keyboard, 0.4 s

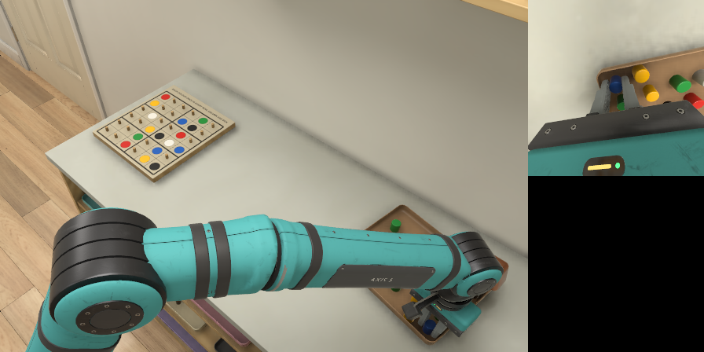R 326 864 410, 0 100 1, -62 -1 78, 21. Camera 886, 0 73 69, 100 0 0

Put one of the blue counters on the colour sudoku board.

> a3 r28 w3 x9
